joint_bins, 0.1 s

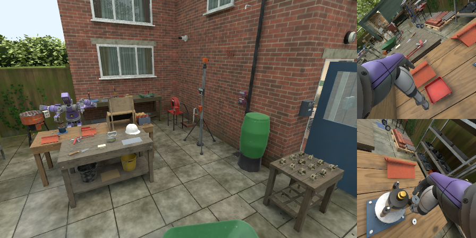R joints 149 40 -106 120 76 -98 117, 499 -155 977, -1 1 -100, 76 -65 -1, 27, tips 15 25 124, 24 68 126, 6 67 124, -10 42 58. L joints 134 64 -65 114 81 -96 48, 498 253 1098, 0 0 -100, -100 0 0, 72, tips 15 12 123, 15 -106 124, 6 -44 74, -10 -40 66. Torso joints 335. Base. Camera 4046 598 2097, -86 39 -34, 41 91 1

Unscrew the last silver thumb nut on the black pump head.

132 115 120 111 149 120 160 78 128 128 128 128 128 128 128 128 128 128 127 130 128 128 128 128 128 128 128 191 128 128 128 128 128 128 128 128 128 128 128 128 128 128 128 128
